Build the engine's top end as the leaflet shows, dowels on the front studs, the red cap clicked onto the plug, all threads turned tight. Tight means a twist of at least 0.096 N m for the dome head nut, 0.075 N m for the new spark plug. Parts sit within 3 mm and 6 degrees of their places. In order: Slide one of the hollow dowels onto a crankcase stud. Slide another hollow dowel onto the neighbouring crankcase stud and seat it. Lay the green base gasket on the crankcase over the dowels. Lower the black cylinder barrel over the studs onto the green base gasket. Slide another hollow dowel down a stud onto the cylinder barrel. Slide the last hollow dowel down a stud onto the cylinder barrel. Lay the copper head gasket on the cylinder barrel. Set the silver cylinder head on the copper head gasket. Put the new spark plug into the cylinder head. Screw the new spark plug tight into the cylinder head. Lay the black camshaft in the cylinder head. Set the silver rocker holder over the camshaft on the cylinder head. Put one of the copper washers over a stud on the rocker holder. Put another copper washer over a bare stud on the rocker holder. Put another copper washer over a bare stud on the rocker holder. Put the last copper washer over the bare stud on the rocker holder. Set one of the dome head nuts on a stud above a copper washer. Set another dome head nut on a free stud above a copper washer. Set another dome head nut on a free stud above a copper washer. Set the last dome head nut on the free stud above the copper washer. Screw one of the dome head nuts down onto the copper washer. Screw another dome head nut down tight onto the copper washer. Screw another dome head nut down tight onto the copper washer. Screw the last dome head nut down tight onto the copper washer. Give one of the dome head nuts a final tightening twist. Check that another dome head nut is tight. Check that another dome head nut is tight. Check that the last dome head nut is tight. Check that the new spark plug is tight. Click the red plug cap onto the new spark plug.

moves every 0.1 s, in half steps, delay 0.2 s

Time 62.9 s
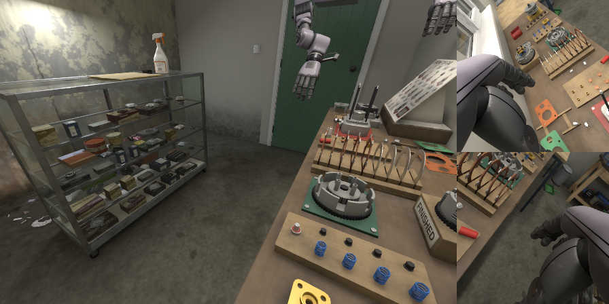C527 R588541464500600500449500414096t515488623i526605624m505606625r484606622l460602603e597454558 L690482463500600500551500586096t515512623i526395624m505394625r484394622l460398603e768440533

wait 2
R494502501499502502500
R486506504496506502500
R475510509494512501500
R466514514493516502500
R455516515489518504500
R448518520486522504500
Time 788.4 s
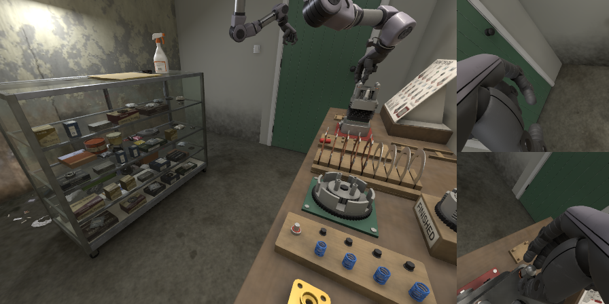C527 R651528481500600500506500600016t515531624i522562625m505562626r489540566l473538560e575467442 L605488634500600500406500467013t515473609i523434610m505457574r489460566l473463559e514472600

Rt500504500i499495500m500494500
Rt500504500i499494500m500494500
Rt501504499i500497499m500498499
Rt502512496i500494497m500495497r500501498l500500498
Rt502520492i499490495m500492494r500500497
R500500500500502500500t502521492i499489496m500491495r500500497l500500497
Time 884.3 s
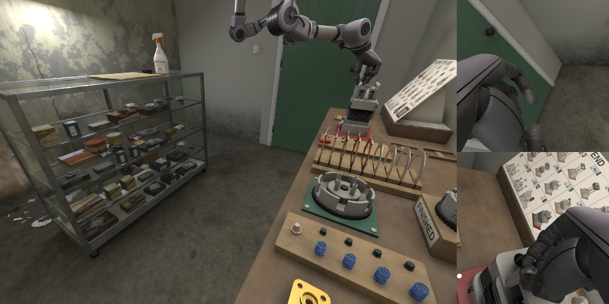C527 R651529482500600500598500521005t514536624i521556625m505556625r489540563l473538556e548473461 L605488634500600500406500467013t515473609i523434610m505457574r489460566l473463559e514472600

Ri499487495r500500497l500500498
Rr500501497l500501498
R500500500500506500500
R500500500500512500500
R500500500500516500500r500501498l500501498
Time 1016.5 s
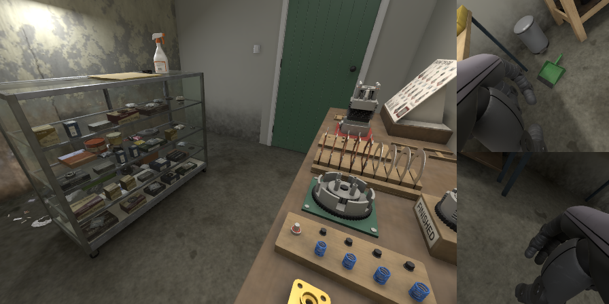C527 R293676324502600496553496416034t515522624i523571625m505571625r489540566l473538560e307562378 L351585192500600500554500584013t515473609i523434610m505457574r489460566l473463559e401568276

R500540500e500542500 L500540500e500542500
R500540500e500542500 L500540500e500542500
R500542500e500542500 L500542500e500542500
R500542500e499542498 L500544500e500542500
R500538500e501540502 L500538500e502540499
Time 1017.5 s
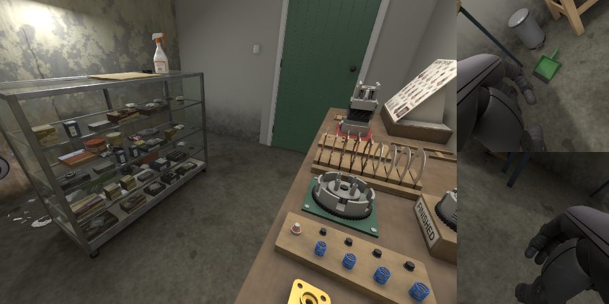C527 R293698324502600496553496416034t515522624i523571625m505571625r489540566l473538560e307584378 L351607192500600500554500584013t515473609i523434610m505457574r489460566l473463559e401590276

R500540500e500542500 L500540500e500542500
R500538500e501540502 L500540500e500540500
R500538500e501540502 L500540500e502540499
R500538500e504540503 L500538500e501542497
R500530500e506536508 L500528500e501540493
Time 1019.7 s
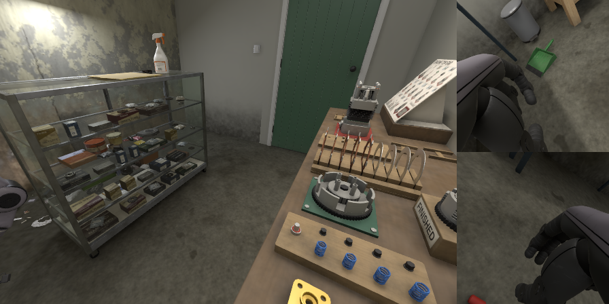C527 R293728323502600496553496415034t515522624i523571625m505571625r489540566l473538560e307615378 L351637192500600501554500584013t515473609i523434610m505457574r489460566l473463559e402621276

R500538500e501540502 L500538500e499540498
R500540500e501540502 L500540500e500542500
R500540500e500540500 L500540500e500540500
R500540500e500540500 L500540500e500540500
R500542500e500542500 L500542500e500540500
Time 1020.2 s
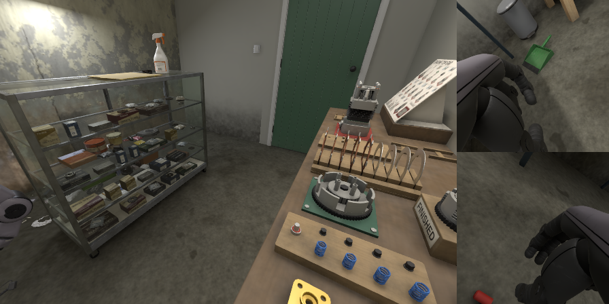C527 R293739324502600496553496416034t515522624i523571625m505571625r489540566l473538560e308626378 L351648192500600500554500584013t515473609i523434610m505457574r489460566l473463559e401632276

R500542500e499542498 L500542500e500542500
R500540500e501540502 L500540500e500542500
R500540500e501542502 L500540500e500542500
R500542500e500542500 L500542500e500542500
R500544500e499544498 L500544500e500542500
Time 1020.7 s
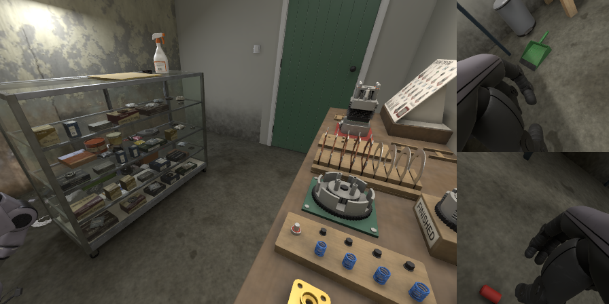C527 R293750323502600496553496416034t515522624i523571625m505571625r489540566l473538560e308638378 L351659192500600500554500584013t515473609i523434610m505457574r489460566l473463559e401643276

R500542500e500542500 L500542500e500542500
R500540500e500542500 L500540500e500542500
R500540500e500542500 L500540500e500542500
R500540500e501540502 L500540500e499542498
R500532500e505538506 L500532500e500540496
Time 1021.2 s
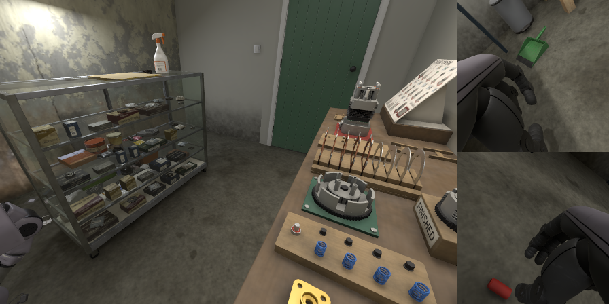C527 R293761323502600496553496416034t515522624i523571625m505571625r489540566l473538560e307647378 L351670192500600500554500584013t515473609i523434610m505457574r489460566l473463559e401652276

R500522500e506530508 L500522500e501534493
R500510500e503516505 L500510500e500518496
hold
R500502500
hold
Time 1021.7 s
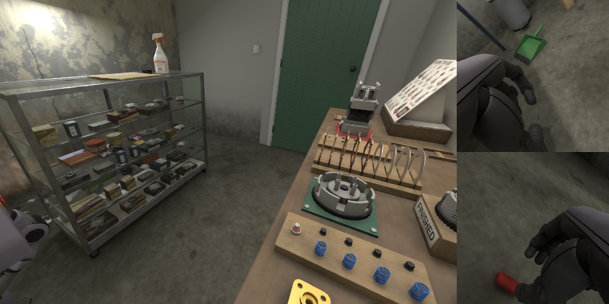C527 R293768324502600497553496416034t515522624i523571625m505571625r489540566l473538560e309655379 L351677192500600500554500584013t515473609i523434610m505457574r489460566l473463559e401662275

hold
R500502500
R502510504
R503520505
R505528506
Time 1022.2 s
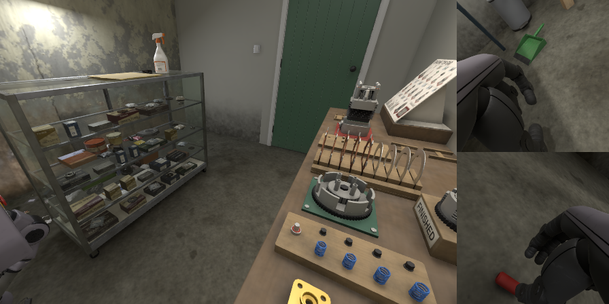C527 R293769324502600496553496416034t515522624i523571625m505571625r489540566l473538560e308656379 L351677192500600500554500584013t515473609i523434610m505457574r489460566l473463559e401661275

R505530506
R503524505
R503516505
hold
R501502502502500499500
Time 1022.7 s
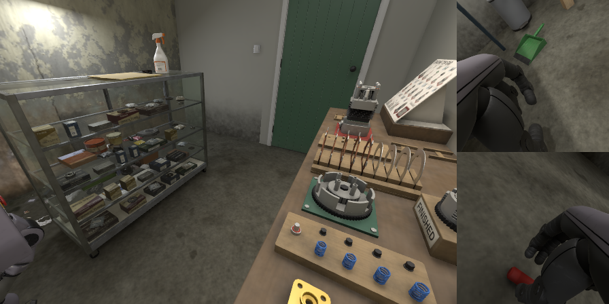C527 R294775325502600496553496415034t515522624i523571625m505571625r489540566l473538560e305657375 L350677191500600500554500584013t515473609i523434610m505457574r489460566l473463559e401661275

hold
hold
R502508495
R502516490
R499520489
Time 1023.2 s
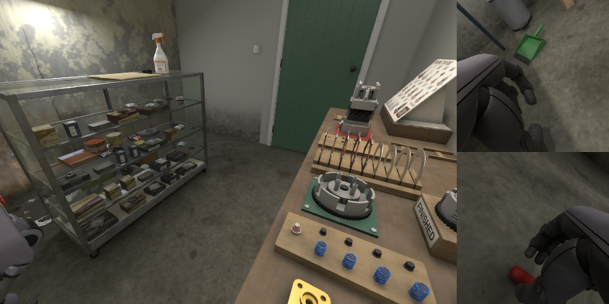C527 R294776325502600497553497415034t515522624i523571625m505571625r489540566l473538560e305658375 L351677192500600500554500584013t515473609i523434610m505457574r489460566l473463559e401661275

R498522492
R498522496
R500518500
R500514500
R501512502
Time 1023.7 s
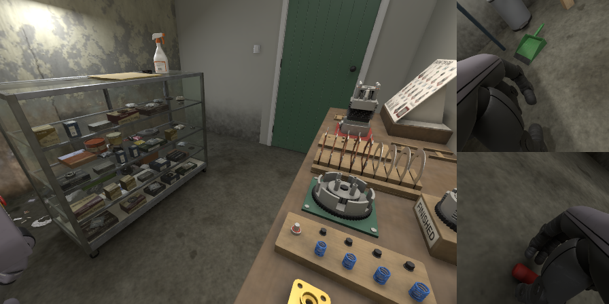C527 R294782323502600497553496415034t515522624i523571625m505571625r489540566l473538560e301661368 L350677191500600500554500584013t515473609i523434610m505457574r489460566l473463559e401661275

hold
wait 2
Rt500502500i500498500m500498500
Rt500505500i500495500m500495500
Rm500495500
Rt500505500i500495500m500495500
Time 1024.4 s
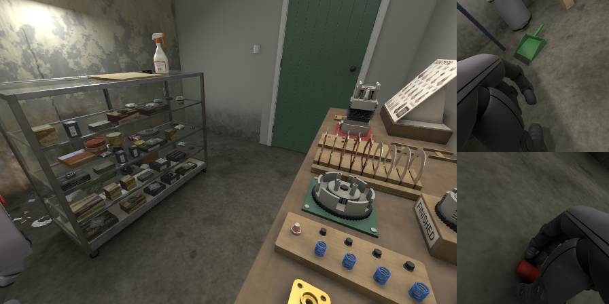C527 R295783324502600497553497415033t515523624i523571625m505571625r489540566l473538560e299661366 L350677192500600500554500584013t515473609i523434610m505457574r489460566l473463559e401661275

Rt500505500i500495500m500495500
Rt500504500i500495500m500495500
Rt500504500i499495500m500495500
Rt500505500i499494500m500495500
Rt500501500i500499500m500499500
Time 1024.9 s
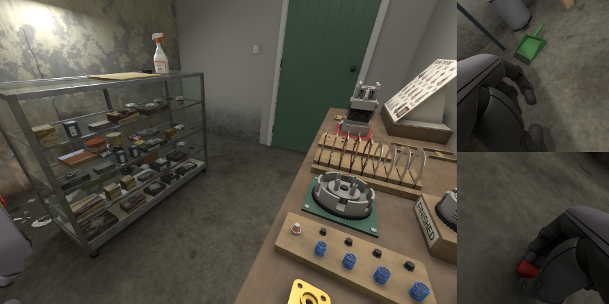C527 R295783324502600497553497415018t515530625i522563625m505563625r489540566l473538560e299661366 L351677192500600500554500584013t515473609i523434610m505457574r489460566l473463559e401661275

R500502500t501508498i500497499m500498499r500500499l500500499
Rt501514495i500494497m500495497r500500497l500500497
Rt502517494i499492497m500493496
Rr500500497
Rt502516495i499491497m500492497r500500497l500500498
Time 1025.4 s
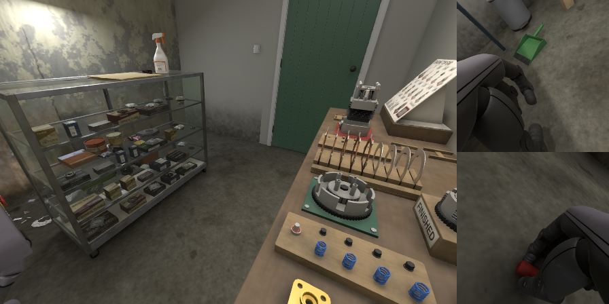C527 R295783324502600497553497416014t515532624i522561625m505561625r489540564l473538558e299661366 L350677192500600500554500584013t515473609i523434610m505457574r489460566l473463559e401661275

Rl500500498
R499498498r500500497l500500498
R500494500r500501497l500500498
R502490499
R502484499r500501498l500501498
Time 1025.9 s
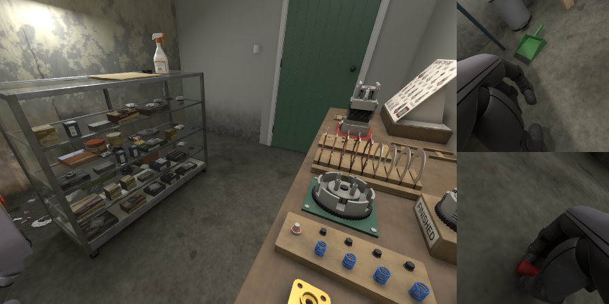C527 R294783324502600497553497416014t515532624i522561625m505560625r489540560l473538555e300661366 L351677192500600500554500584013t515473609i523434610m505457574r489460566l473463559e401661275

R500480500
R501478502499500498500r500501498l500501498
R500486500
hold
Rr500501499l500501499
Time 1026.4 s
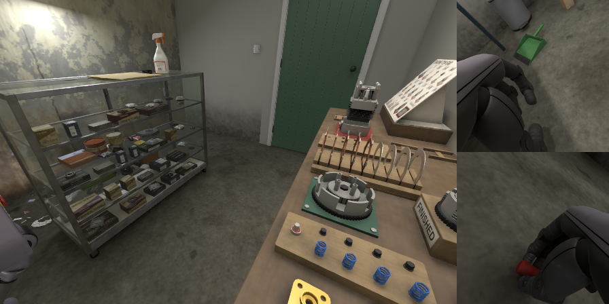C527 R295778324503600497553496416014t515532624i522561625m505560625r488542557l473539552e303659371 L351677192500600500554500584013t515473609i523434610m505457574r489460566l473463559e401661275

hold
R497498499
R488484495500504500500
R478470489500510500500
R470460481500512500500
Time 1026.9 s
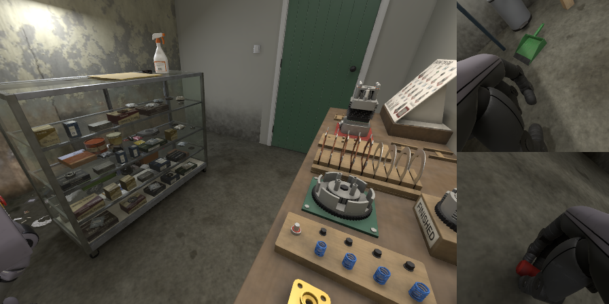C527 R294778323503600497553496415014t515532624i522561625m505560625r488543555l472540551e303659372 L351677191500600500554500584013t515473609i523434610m505457574r489460566l473463559e401661275

R464454478501514502500
R460448473501518502500
R454442472500520500500
R451436469500520500500
R446432469500522500500
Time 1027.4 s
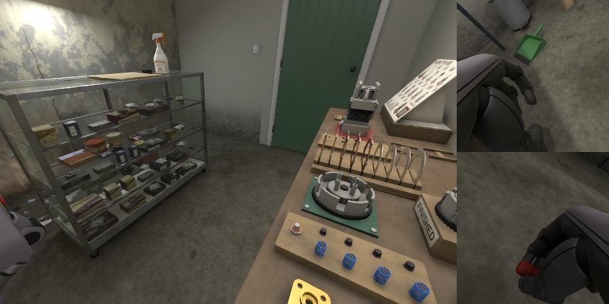C527 R285765317502600497541497409014t515532624i522561625m505560625r488543555l472540551e306656379 L351677192500600500554500584013t515473609i523434610m505457574r489460566l473463559e401661275

R444426466500524500500
R443424464500526500500
R441422463502526499500
R438420462503526501500
R433416458501528502500
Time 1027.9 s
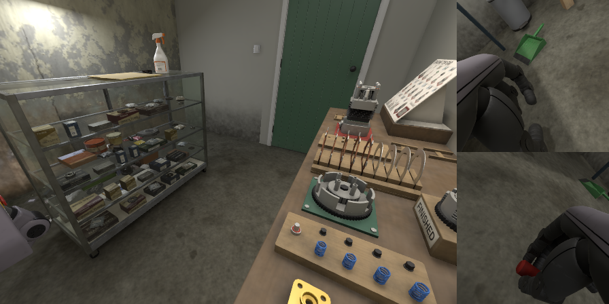C527 R270745308502600497520497402014t515532624i522561625m505560625r488543555l472540551e305654384 L350677192500600500554500584013t515473609i523434610m505457574r489460566l473463559e401661275

R436416458500528500500
R436416458500528500500
R435416461500528500500
R437418460502528499500
R438420462503526501500
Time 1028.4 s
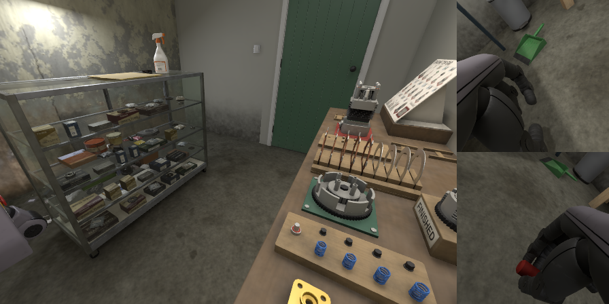C527 R254724298501600498497498400014t515532624i522561625m505560625r488543555l472540551e301655384 L351677192500600500554500584013t515473609i523434610m505457574r489460566l473463559e401661275

R438420462501526502500
R440422461500526500500
R443424464502524499500
R444426466502524499500
R448432468501522502500
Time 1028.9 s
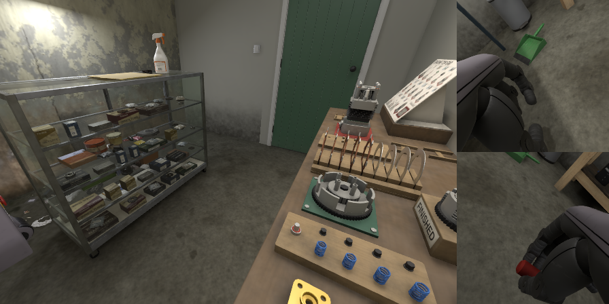C527 R235700287501600499470499405014t515532624i522561625m505560625r488543555l472540551e288659375 L351677192500600500554500584013t515473609i523434610m505457574r489460566l473463559e401661275

R453440470501520502500
R460444473500518500500
R463450476500516500500
R468458481501514502500
R472466485503510501500
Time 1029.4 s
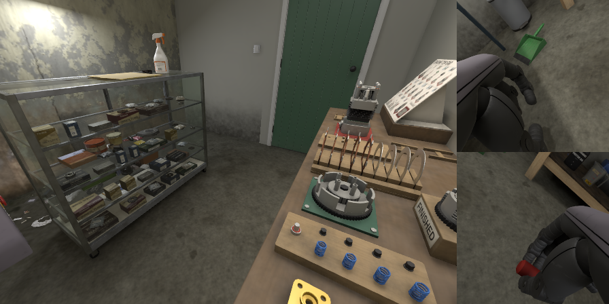C527 R224685280501600499453500412014t515532624i522561625m505560625r488543555l472540551e278661365 L351677191500600500554500584013t515473609i523434610m505457574r489460566l473463559e401661275

R484480490502506499500
R496494497500502500500
hold
hold
hold
